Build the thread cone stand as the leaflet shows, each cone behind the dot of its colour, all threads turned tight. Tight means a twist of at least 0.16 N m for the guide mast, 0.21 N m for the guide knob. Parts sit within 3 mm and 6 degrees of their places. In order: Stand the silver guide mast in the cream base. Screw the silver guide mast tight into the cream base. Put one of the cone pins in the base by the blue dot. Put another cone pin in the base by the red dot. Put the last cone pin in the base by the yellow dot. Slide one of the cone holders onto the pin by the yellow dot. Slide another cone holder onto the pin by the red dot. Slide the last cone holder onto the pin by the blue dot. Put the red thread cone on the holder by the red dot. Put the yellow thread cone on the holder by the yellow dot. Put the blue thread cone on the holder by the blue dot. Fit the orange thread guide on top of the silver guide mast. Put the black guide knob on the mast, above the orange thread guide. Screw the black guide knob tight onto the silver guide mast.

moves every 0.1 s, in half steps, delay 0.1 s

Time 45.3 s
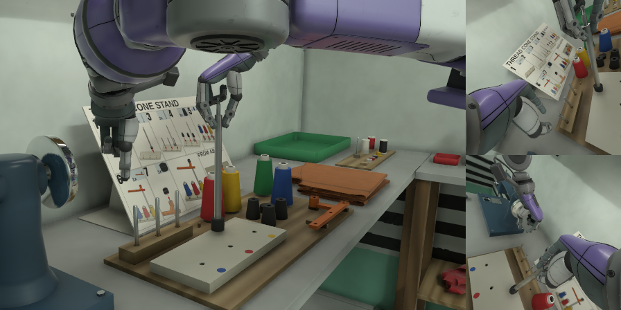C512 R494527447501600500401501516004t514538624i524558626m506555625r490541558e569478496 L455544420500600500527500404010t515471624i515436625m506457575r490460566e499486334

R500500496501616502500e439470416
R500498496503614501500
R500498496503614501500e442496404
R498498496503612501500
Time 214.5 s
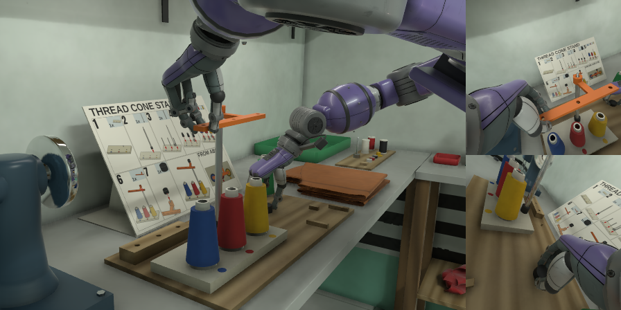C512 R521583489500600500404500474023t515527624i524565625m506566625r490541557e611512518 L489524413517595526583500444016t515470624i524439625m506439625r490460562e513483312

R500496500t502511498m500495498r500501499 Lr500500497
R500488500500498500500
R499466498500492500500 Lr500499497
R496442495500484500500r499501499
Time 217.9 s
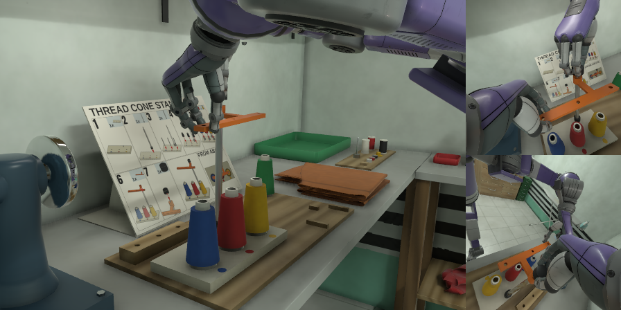C512 R493513447498600500491499400023t515527624i524565625m506566625r489543556e561481488 L489524413517595526583500444016t515470624i524439625m506439626r490457556e513484312

R500510500
hold
R500504500
R500502500
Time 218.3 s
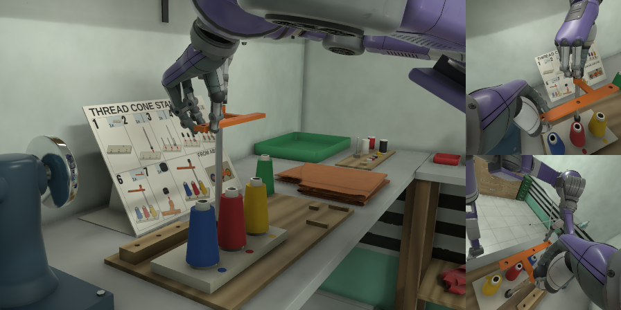C512 R493514447498600500491499400023t515527624i524565625m506566625r489543556e561482488 L489524413517595526583500444016t515470624i524439625m506439626r490457556e513484312

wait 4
Rt502514496i499493498
R497500499500502496500i499492498m500495498
R497500499500518496500
R499500498501540497500t502514496
R501500502501570502500t502515496
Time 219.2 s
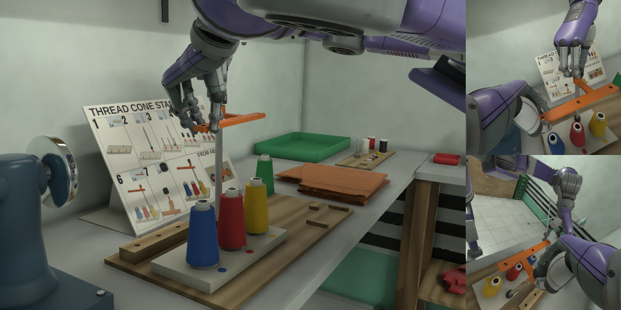C512 R493514447501600500479500402022t515527624i524564625m507565624r489543556e563482490 L489524413517595526583500444016t515470624i524439625m506439626r490457556e513484312

R501500502501594502500e561478566
R500500500501602502500
R500500500498604501500e549440532
R500500500498604501500
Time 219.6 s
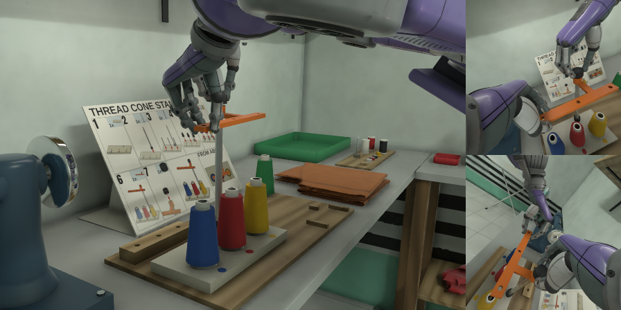C512 R493514447500600501422501437022t515527624i525564625m507565624r489543556e574475500 L489523413517595526583500444016t515470624i524439625m506439626r490457556e513484312

R500500500498604501500
R500500500500606500500
R500500500500608500500
R499500498501608502500e469446437
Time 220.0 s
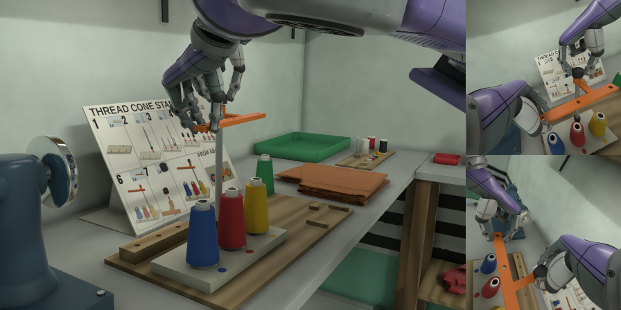C512 R493515447501600500400501505022t515528624i525564626m507566624r489543556e574462495 L489524413517595526583500444016t515470624i524439625m506439626r490457556e513484312

R499500498501608502500
R500500500499608503500e454466415
R500500500498608501500
R499498498500590500500e456502428
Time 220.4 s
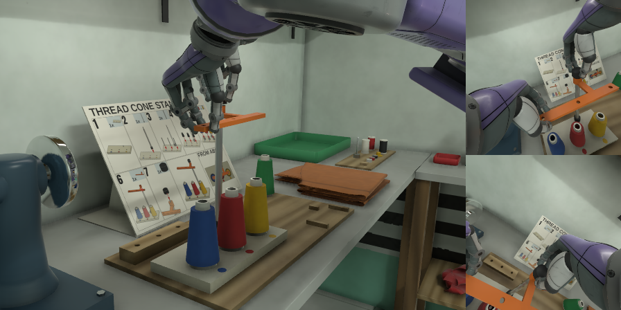C512 R493515447500600500431500573022t515528624i525564626m507566625r489543556e566455480 L489524413517595526583500444016t516470624i524439625m506439626r490457556e513483312

R499500498500566500500t503512497i498493498e460528455
R502500499500540500500t501505499i499497499m500498499e472532480
R502500499500518500500t500499500i500501500m500501500e484526494
R500500500502492499500t500499500e497520512
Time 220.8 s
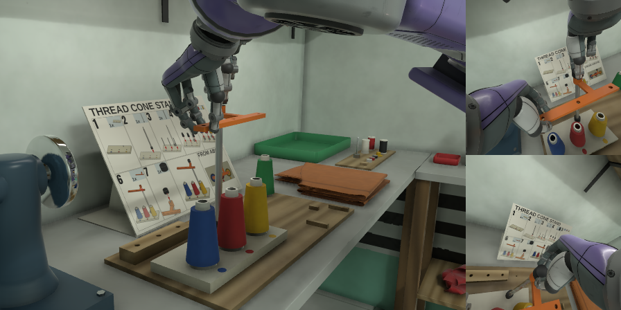C512 R493515446500600500459500591024t515527624i524566626m507567625r489543556e560460474 L489523413517595526583500444016t515470624i524439625m506439626r490457556e513483312

R500500500500466500500t500498500i500501500m500501500
R500500500500436500500t500498500i500502500m500502500
R500500500499410498500t500498500i500502500m500502500
R501500502499394498500e550516585
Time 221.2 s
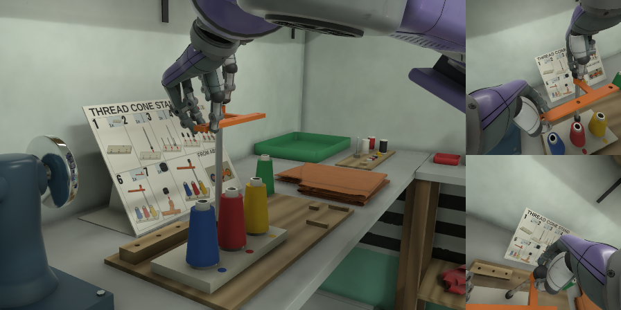C512 R493515446500600500427500568029t515524624i525568626m507569625r489543556e564462484 L489524413517595526583500444016t515470624i524439625m506439626r490457556e513484312

R501500502500392500500i500503500r500498504
R501502502498390501500i499502500r501497506
R500502500497392499500r501498508
R498500501497394499500e525548541
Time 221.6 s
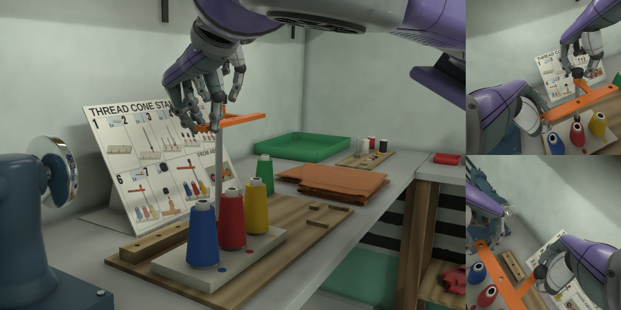C512 R494515447501600500400501499031t515524624i524570626m507569625r490540562e573469498 L489524413517595526583500444016t515470624i524439625m506439626r490457556e513483312

R498500501500394500500r500500504
R498500501498396501500
R498502501497396499500
R498500501499396498500 Lt499489497i498507498m500506497
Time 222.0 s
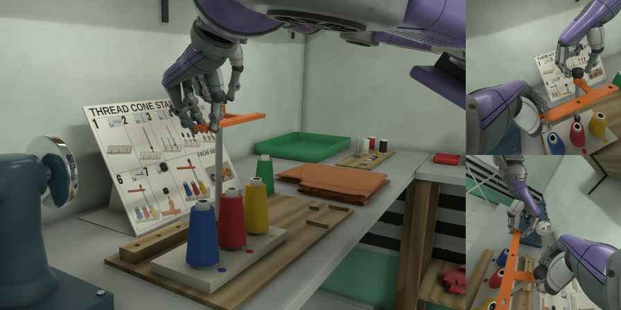C512 R493515447500600500426500433031t515524624i524570626m507569625r490540566e572480500 L489524413517595526583500444016t515470624i524439625m506439626r490457556e513483312

R499500498500392500500i500498499e445522447
R499500498500404500500t500505500i500494499m500496500 L500500500
R499500498501428502500i500495500
R499500498500454500500t500505500m500496500 L500500500
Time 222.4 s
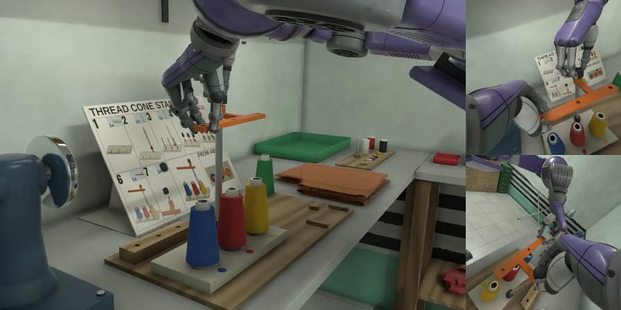C512 R493515447500600500481500402025t515526625i524566625m507566625r490540566e562483489 L489524413517595526583500444016t515470624i523440625m506440625r490457556e513483312

R500500500500476500500t500499500i500502500m500496500
R500500500500502500500t500505499i500498500m500499500
R500500500503528501500t500511497i499495499m500497499r500501498
R501500502503560501500t500512497r500500497e542492555
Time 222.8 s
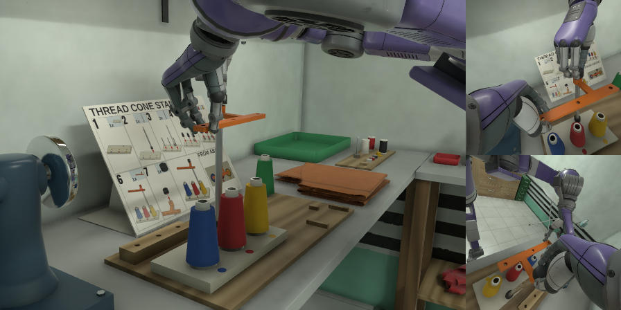C512 R493515447500600500483500401024t515527624i524566626m507565625r490540565e562484489 L488524413517595526583500444016t515470624i523440625m506440625r490457556e513483312

R501500502500586500500t501509498i499497499r500500497
R501500502498600501500t502510498i500496499r500500497
R500500500499604503500t502511497i499495498m499495498r500500497e549452541
R500500500501604502500t502513497i499493498m499494498r500500497
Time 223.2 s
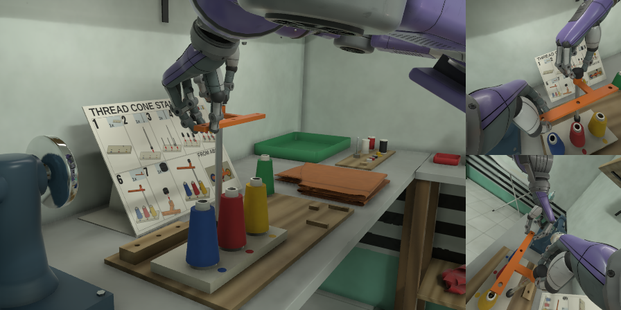C512 R493515447500600501427500432023t514528624i524566625m506565625r490540561e573478500 L489524413517595526583500444016t515470624i523440625m506440625r490457556e513483312

R502500499500602500500r500501497
R500500500498606501500r500501497
R499500498498608501500e488436461
R499498498499608503500r500501498
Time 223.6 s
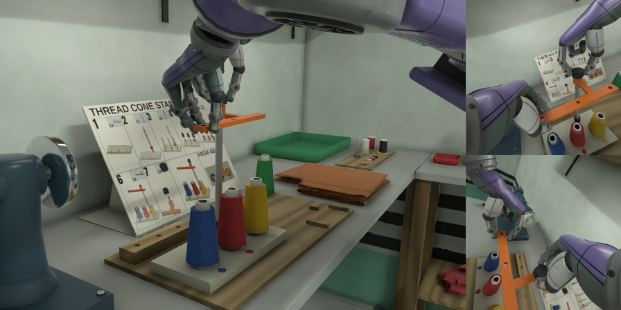C512 R493515447500600500400500498022t514528624i524566625m506565625r490541557e575465497 L489524413517595526583500444016t515470624i523440625m506440625r490457556e513483312

R499498498501610502500
R499498498500610500500e454462420
R499498498500608500500
R499498498500600500500
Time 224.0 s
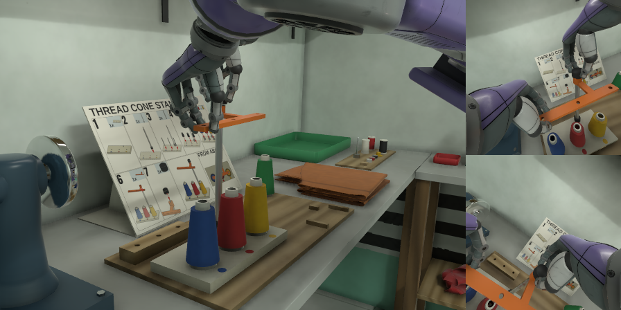C512 R493515447500600500426500567022t514528624i524565625m506565625r490542556e566458483 L489524413517595526583500444016t515470624i523440625m506440625r490457556e513483312

R499498498500578500500 Lt501489497i499506498
R500498500500550500500t501507498i499496499m500497498e470524466
R500498500500528500500t500501500i500499500m500499500
R500500500500504500500t500499500i500501500m500501500e492518502
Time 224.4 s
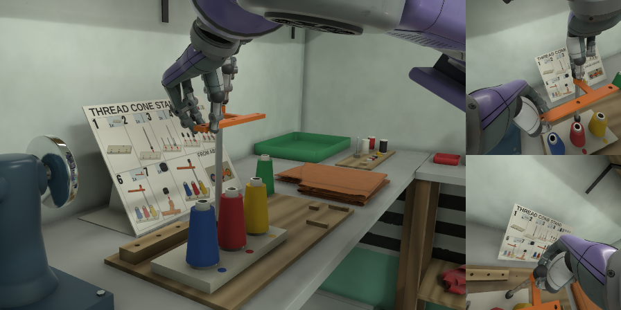C512 R493515447500600500458500591024t513527624i524566625m506565625r490542556e560461474 L489524413517595526583500444016t515470624i523440625m506440625r490457556e513483312

R502498499500478500500t501499500i500502500m500502500
R502500499499448498500t501499500i500503500m500502500
R500500500499418498500t501498500i500503500m500503500
R500502500499400498500t500498500i500501500m500502500
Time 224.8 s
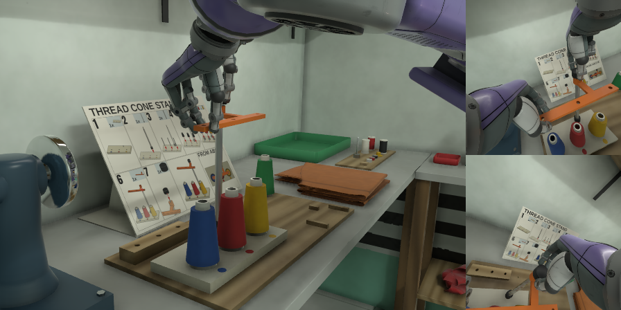C512 R493515446500600500431500573028t514525624i524569625m506568625r490542556e564462482 L489524413517595526583500444016t515470624i523440625m506440625r490457556e513483312

R501500502500394500500r500500501
R501502502500392500500t500499500r500499504
R500502500497394499500i500501500r500499505
R498502501497392499500t501500500r500499506
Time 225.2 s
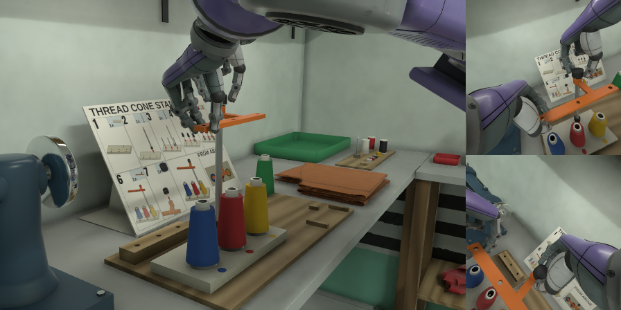C512 R493515446501600501400501507031t514524624i524569625m506569625r490541560e572469497 L489524413517595526583500444016t515470624i523440625m506440625r490457556e513483312

R498500501497392499500r500499505
R498500501498394501500r500499504e500548513
R498500501500394500500
R498500501500394500500
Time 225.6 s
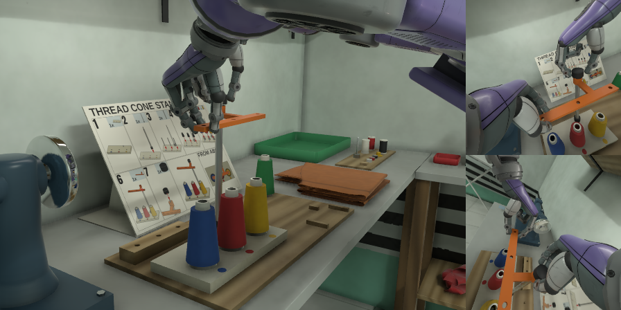C512 R493515447500600501421500438031t515524624i524570625m506569625r490540565e573479501 L489524413517595526583500444016t515470624i523440625m506440625r490457556e513483312

R499502498499390498500r500500501e448532452
R499500498500400500500t500505500i500495500m501496500
R499500498498420501500m501495500
R501500497500448500500t500505500i500495500m500495500
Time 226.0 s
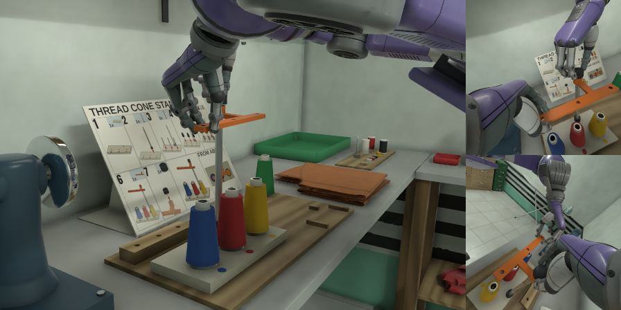C512 R493515447500600499479499402026t515526625i524567626m507566625r490540566e563484490 L489524413517595526583500444016t515470624i523440625m506440625r490457556e513483312

R500500500500476500500t500500499i500499500m500495500
R500500500t500506498i499498499m500498499
Rt500512497i499496498m500497498r500500497
Ri499495499
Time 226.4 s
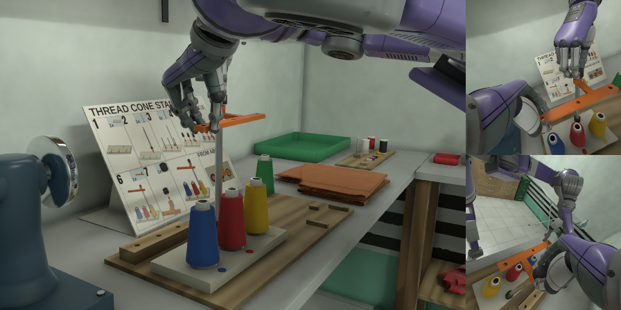C512 R493515447500600499489499401024t515526624i523565625m506565625r490540565e561484487 L489524413517595526583500444016t515470624i523440625m506440625r490457556e513483312

R500500500503506501500r500500497
R500500500503524501500m500496499r500500497e516492523
R501500502502548499500t500511498r500500497
R501500502500576500500r500500497
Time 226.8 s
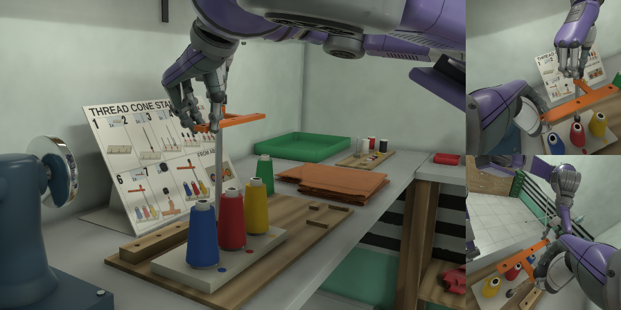C512 R493515447500600501473501404023t515527624i524565626m506565625r490540561e564483491 L489524413517595526583500444016t515470624i523440625m506440625r490457556e513483312

R501500502501596502500t501511497m500495498r500501497e556478560
R501500502501604502500t502512497i499494498m499494498r500501497
R500500500499608503500t502514496i499493498m499493497e541442529
R500500500499604503500r500501498
